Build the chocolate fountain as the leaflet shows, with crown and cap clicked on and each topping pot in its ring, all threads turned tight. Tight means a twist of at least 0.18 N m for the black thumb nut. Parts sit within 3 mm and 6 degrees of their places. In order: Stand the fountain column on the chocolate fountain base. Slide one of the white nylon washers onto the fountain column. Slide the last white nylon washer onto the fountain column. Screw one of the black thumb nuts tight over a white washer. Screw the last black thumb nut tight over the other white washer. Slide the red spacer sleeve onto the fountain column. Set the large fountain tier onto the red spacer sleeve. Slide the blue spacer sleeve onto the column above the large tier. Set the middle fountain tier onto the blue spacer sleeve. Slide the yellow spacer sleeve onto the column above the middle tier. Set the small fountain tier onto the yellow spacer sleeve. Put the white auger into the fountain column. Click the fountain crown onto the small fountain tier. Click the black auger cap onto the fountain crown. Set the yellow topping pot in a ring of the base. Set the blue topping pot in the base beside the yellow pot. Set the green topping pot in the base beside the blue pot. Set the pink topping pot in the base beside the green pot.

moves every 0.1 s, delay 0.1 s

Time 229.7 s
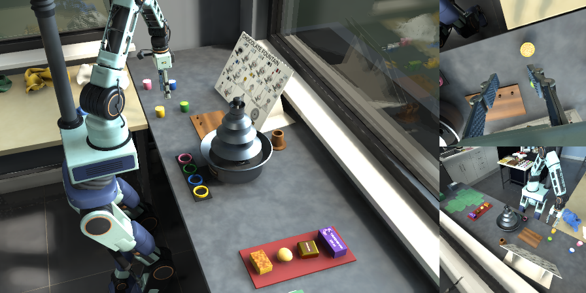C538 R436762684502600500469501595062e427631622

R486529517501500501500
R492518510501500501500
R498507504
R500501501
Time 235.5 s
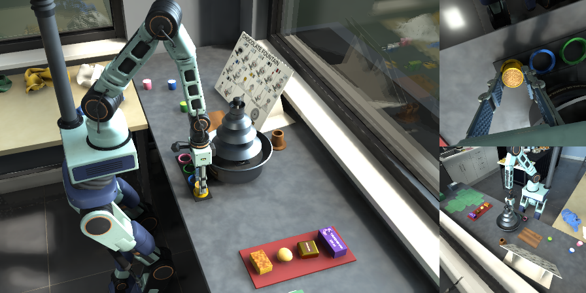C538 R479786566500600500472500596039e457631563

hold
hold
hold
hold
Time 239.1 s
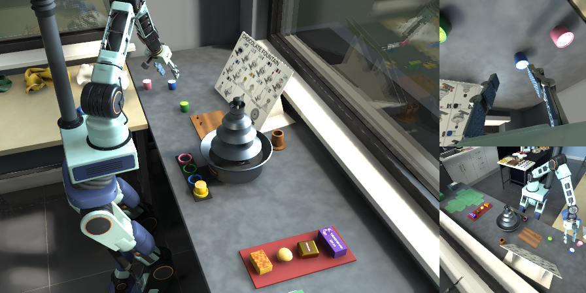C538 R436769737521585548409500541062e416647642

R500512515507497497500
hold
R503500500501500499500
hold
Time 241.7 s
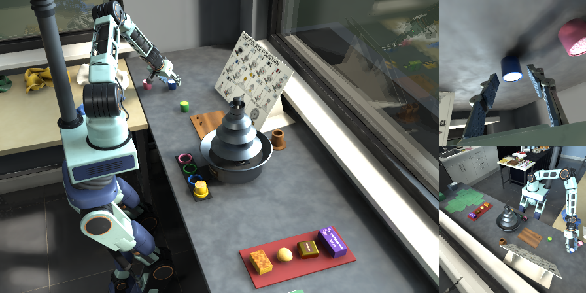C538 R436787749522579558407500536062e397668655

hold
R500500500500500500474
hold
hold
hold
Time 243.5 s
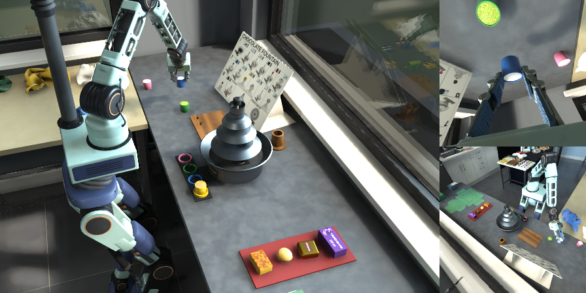C538 R451766718494581559401501489039e432640630

R509493436499487500500
R507495436499489500500
R506496436499491501500
R505496435500492501500
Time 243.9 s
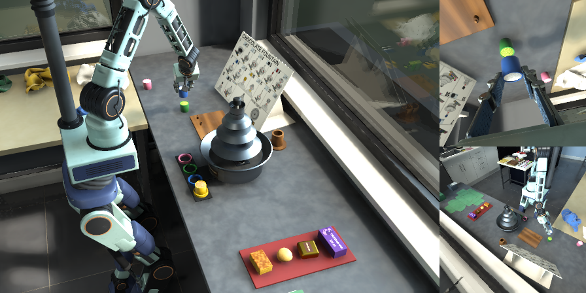C538 R456763691484581556404501471039e437632617

R504496436500493501500
R503496436500494501500
R503497436500496501500
R502498436
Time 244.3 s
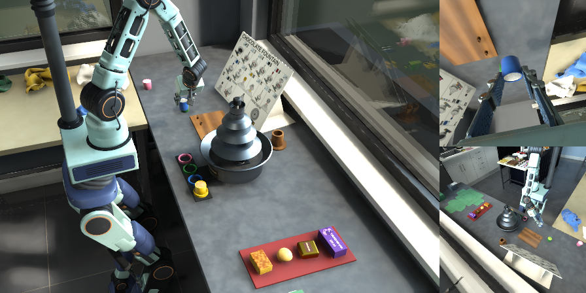C538 R458761664478581555408501462039e439627605

R502499437500498501500
R502500435500499501500
R502501435500501501500
R501502437500503501500
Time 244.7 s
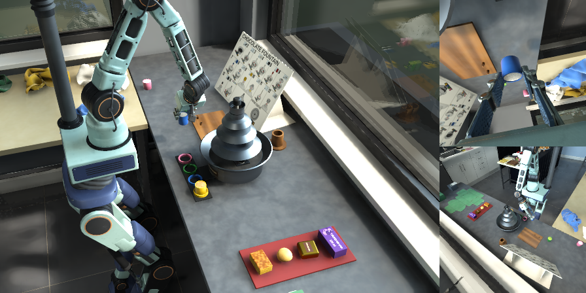C538 R460761636476580555408500460039e442624594

R502504437500505501500
R503506435500507501500
R505509436501510501500
R507513439501513501500
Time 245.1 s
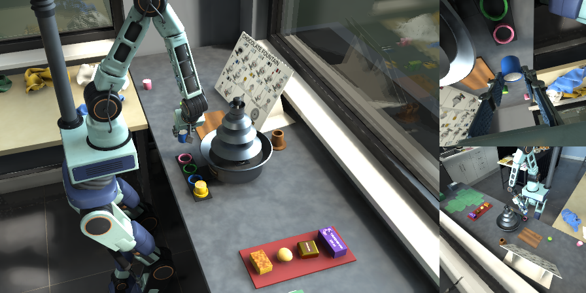C538 R461762609480579558406500467039e448625584

R510519443500518501500
R513524452499522500500
R516528467499524500500
R517528480499522500500
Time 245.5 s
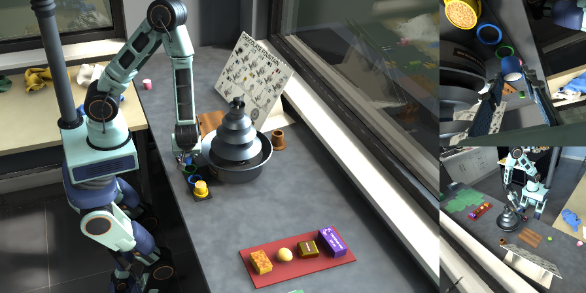C538 R466770585495578562400500492039e460633570

R514523491499518500500
R510515497499512500500
R504506499499505500500
R501501500
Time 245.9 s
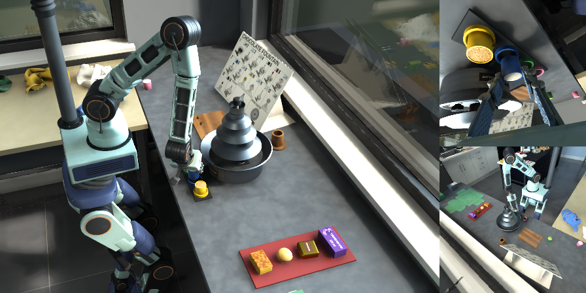C538 R472780580512578561402500519039e469642563

hold
hold
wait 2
R500500500
R501501500
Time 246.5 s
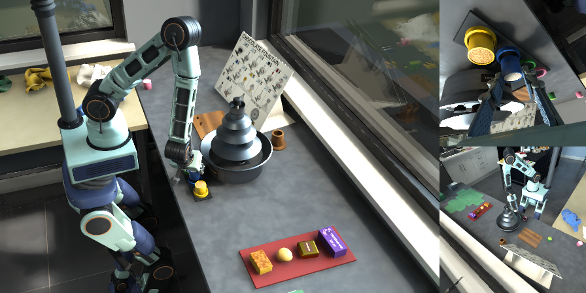C538 R472780580512579561402500520039e469642563

R501503500
R501505500
R500506500
R500505500
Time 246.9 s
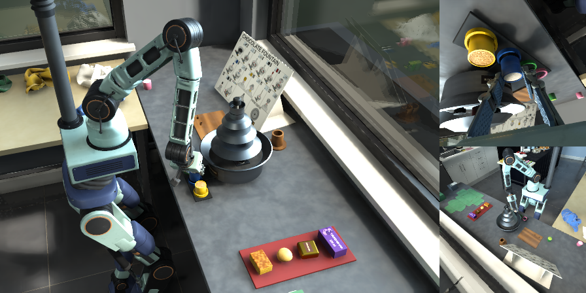C538 R473781580512579561402500520039e470643563

R500505499
R500505499
R500506500
R500506500
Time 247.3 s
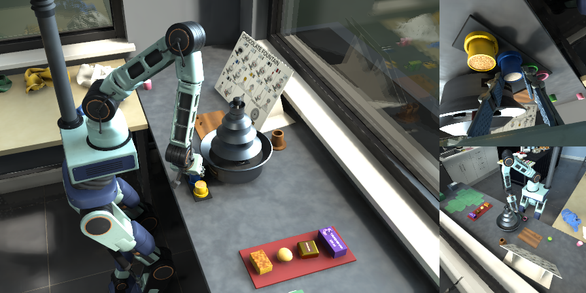C538 R473784580513578561402500520039e472646562

hold
hold
hold
R499500499500500500523
hold
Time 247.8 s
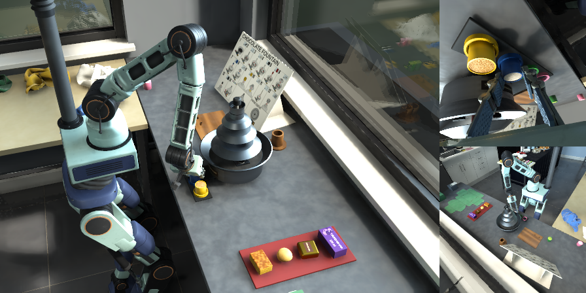C538 R473785580513578561402500520039e473647562

R500500500
hold
hold
hold
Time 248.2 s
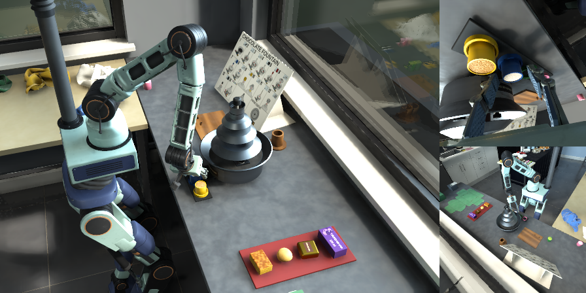C538 R473785580513578561402500520062e473647562

R499495496
R497485489
R496474483499500500500
R496468484499498500500
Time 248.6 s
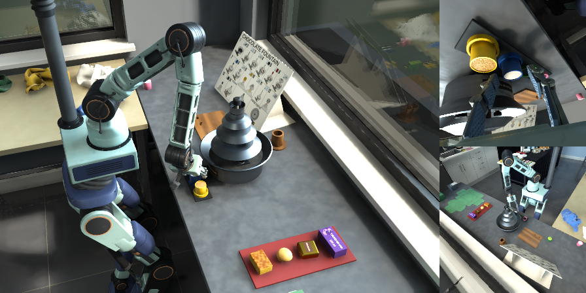C538 R472782577513579561402500520062e471644561

R497465492498494501500
R499466505496491501500
R501468522494488501500
R501470540492486501500
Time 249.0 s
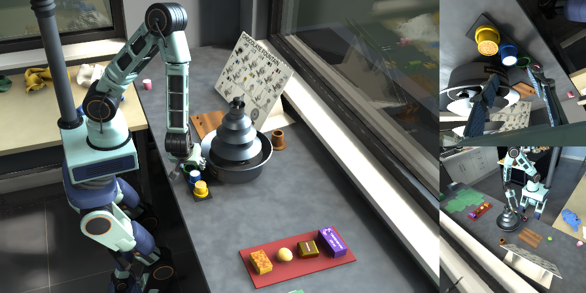C538 R471767574508581558401500513062e457630566

R501474553490486501500
R499480559489488500500
R499485559489491499500
R498488562489494499500
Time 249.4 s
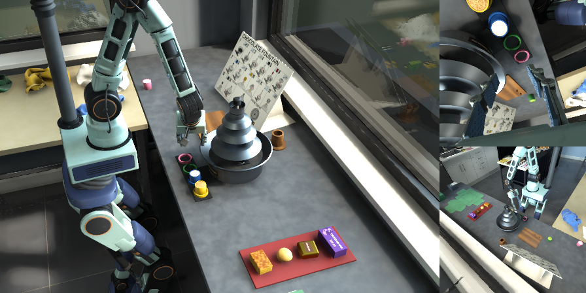C538 R471756595497589546400500493062e434618579

R497491563489497499500
R496494563489499499500
R495496564489501498500
R494499562489504498500
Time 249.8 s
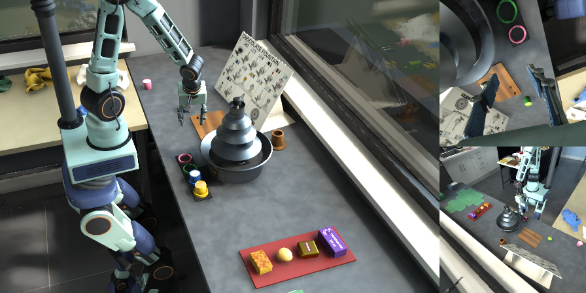C538 R469752622496596529401500487062e422616587

R493501562489506499500
R492503562489508500500
R491505562489510500500
R490507561489512499500e479528563
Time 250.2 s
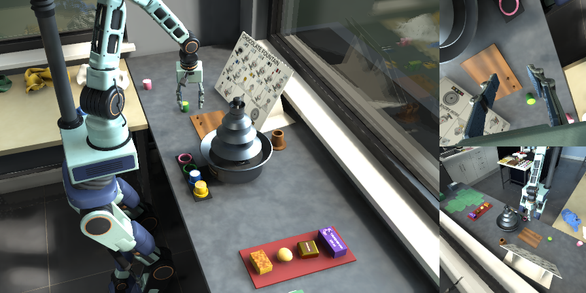C538 R466752649499599512400499494062e419620604

R490510560489514500500e469539570
R489513561489516500500e465552572
R490517558490518501500e469563566
R491520555491519502500e479570557
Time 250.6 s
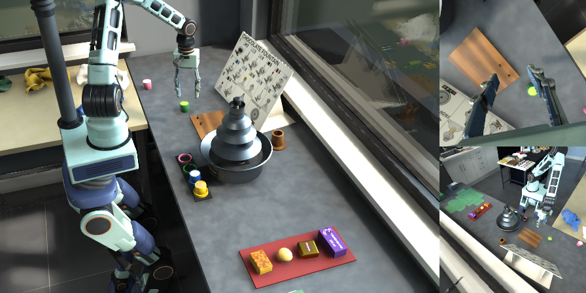C538 R460757678498600491402500518062e404644641

R491525552493520502500e495568546
R492531546495520502500e508560533
R495532535498517502500e511552523
R498528522500512501500
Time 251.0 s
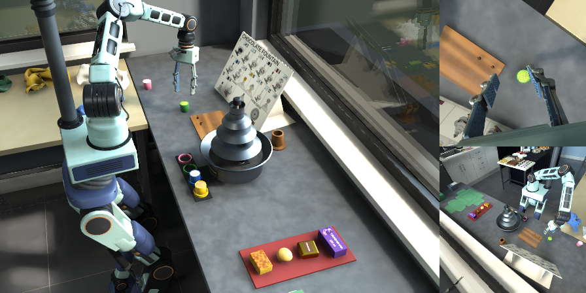C538 R456767697492598481410501543062e403666654

R501518511501507501500
R503507504
hold
hold
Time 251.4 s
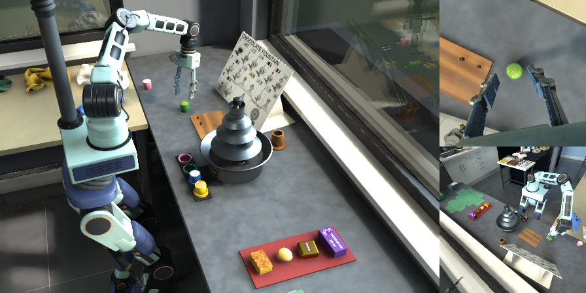C538 R456775704489598481415500553062e406677658

R500500500
hold
R500506500
R499518499
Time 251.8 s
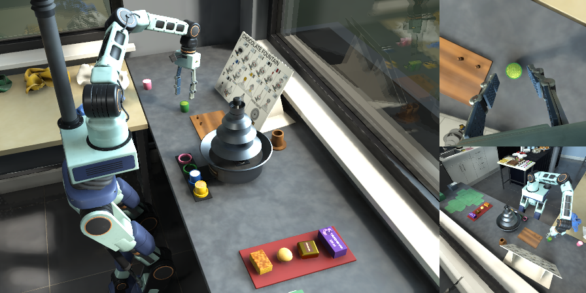C538 R456775704489598482415500553062e406677658

R498527497
R498528497
R499520498
R499510499
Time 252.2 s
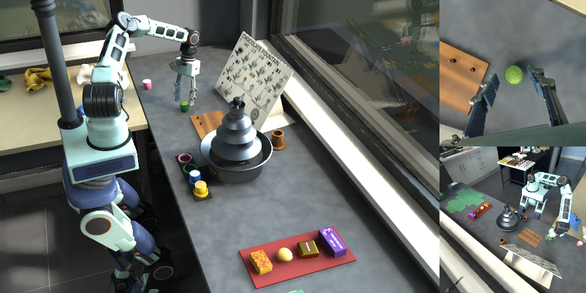C538 R455785703489598482415500553062e406682659

hold
hold
hold
R500499500500500499474
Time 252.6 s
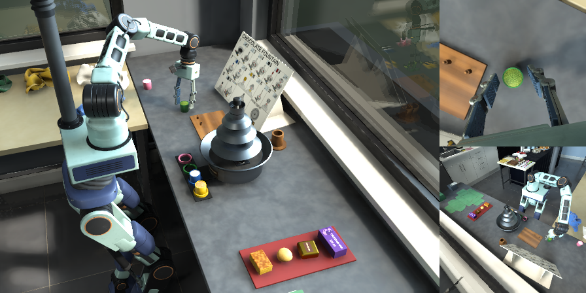C538 R455787703489598482415500553062e406683660

hold
R500500500
hold
hold
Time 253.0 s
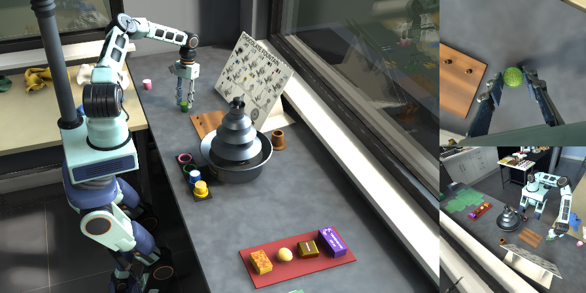C538 R455787703489598482415500553039e406683660

hold
R500496498
R500489494501501500500
R501479483502503499500
R502470467502507499500
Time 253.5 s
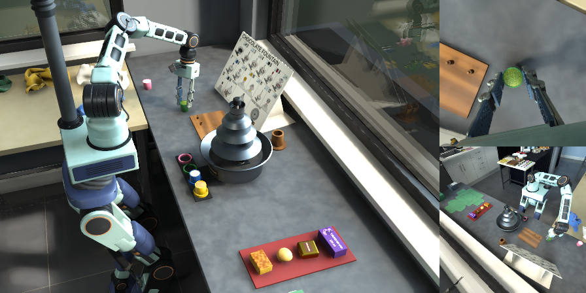C538 R455785702489598483415500553039e405680659

R503466454502509498500
R503470447501510498500
R503475444500510499500
R504479441500510499500
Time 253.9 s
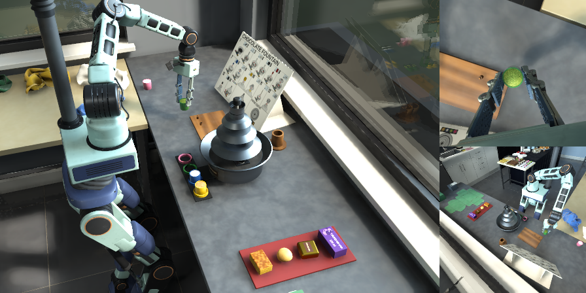C538 R456773683490599488423500563039e397662652

R505483439500510499500
R505488439500510499500
R505492439499511500500e506477483
R505496438498511500500e511481486
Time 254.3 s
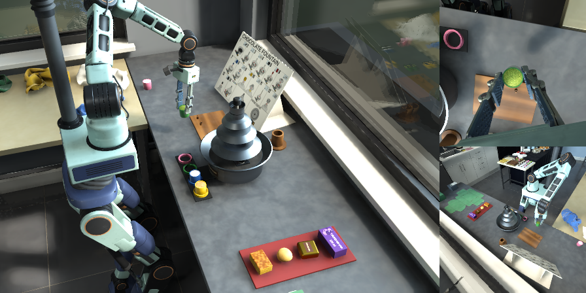C538 R458765657490599492433499574039e395648643

R507500437498510501500e515486489
R507504436499510501500e521491492
R508509437499510501500e527495496
R508513439498510501500e534500499
